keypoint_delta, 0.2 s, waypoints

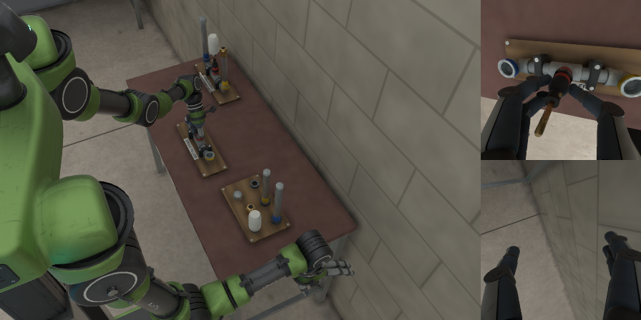R 232 1181 507, 54 83 14, 79 -56 24, 126, tips 0 -75 146, 12 74 147, -12 74 147. L -197 1286 1199, -8 98 17, 40 19 -89, 16, tips 0 19 143, 12 -22 147, -12 -7 143. Base. Camera 2129, -1 78 63, 100 1 0

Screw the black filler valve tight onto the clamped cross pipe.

R501501501500499499500500499i500500500m500500500 L505498503504502494497498509t500506500i500495500m500490502 B500500500
